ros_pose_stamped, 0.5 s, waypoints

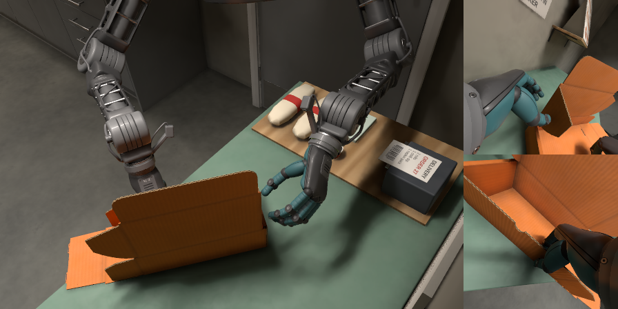R 585 -277 846, -20 -7 -98, 93 31 -22, 0, tips 17 38 124, 22 50 124, 5 49 123, -12 46 120. L 679 -35 976, 15 -83 -53, -98 -17 0, 42, tips 15 -17 124, 21 -74 126, 4 -74 125, -12 -75 122. Base. Camera 1120 -81 1608, -67 -3 -74, 5 100 -8
right_pose: {position: {x: 0.5855, y: -0.2766, z: 0.8459}, orientation: {x: -0.581, y: -0.806, z: 0.090, w: 0.061}}
right_gripper: {position: 0.0000}
right_thumb: {thumb_x: 0.0167, thumb_y: 0.0378, thumb_z: 0.1239}
right_index: {index_x: 0.0215, index_y: 0.0505, index_z: 0.1241}
right_middle: {middle_x: 0.0050, middle_y: 0.0487, middle_z: 0.1228}
right_ring: {ring_x: -0.0115, ring_y: 0.0459, ring_z: 0.1198}
left_pose: {position: {x: 0.6794, y: -0.0347, z: 0.9764}, orientation: {x: 0.671, y: -0.562, z: 0.370, w: 0.311}}
left_gripper: {position: 0.0420}
left_thumb: {thumb_x: 0.0149, thumb_y: -0.0172, thumb_z: 0.1245}
left_index: {index_x: 0.0207, index_y: -0.0743, index_z: 0.1255}
left_middle: {middle_x: 0.0042, middle_y: -0.0742, middle_z: 0.1254}
left_ring: {ring_x: -0.0124, ring_y: -0.0748, ring_z: 0.1218}
base: {forward: 0.0000, left: 0.0000, turn_left: 0.000}

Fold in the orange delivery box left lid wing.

right_pose: {position: {x: 0.5804, y: -0.2740, z: 0.8349}, orientation: {x: -0.580, y: -0.806, z: 0.094, w: 0.066}}
right_thumb: {thumb_x: 0.0196, thumb_y: 0.0719, thumb_z: 0.1068}
right_index: {index_x: 0.0192, index_y: 0.0337, index_z: 0.1157}
right_middle: {middle_x: 0.0049, middle_y: 0.0442, middle_z: 0.1197}
right_ring: {ring_x: -0.0113, ring_y: 0.0445, ring_z: 0.1191}
left_pose: {position: {x: 0.6486, y: 0.0080, z: 0.9770}, orientation: {x: 0.705, y: -0.591, z: 0.302, w: 0.252}}
left_gripper: {position: 0.0403}
left_thumb: {thumb_x: 0.0148, thumb_y: -0.0190, thumb_z: 0.1246}
left_index: {index_x: 0.0212, index_y: -0.0749, index_z: 0.1252}
left_middle: {middle_x: 0.0043, middle_y: -0.0745, middle_z: 0.1247}
left_ring: {ring_x: -0.0125, ring_y: -0.0750, ring_z: 0.1219}
base: {forward: 0.0000, left: 0.0001, turn_left: 0.000}
